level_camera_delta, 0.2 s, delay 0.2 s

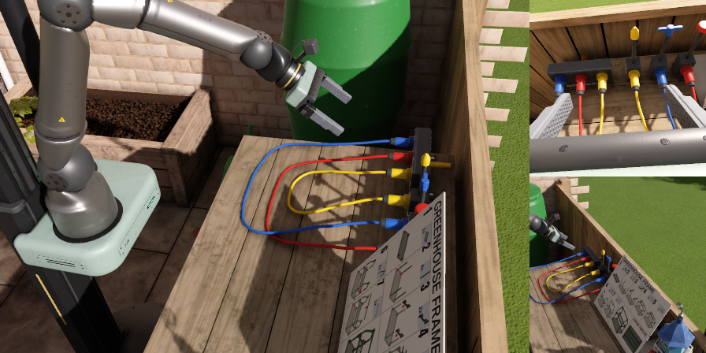R 113 642 921, 76 62 -20, -25 0 -97, 110. Base. Camera 1754, -5 66 75, 100 8 0

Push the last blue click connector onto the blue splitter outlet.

R494493492500500500500 B500500500
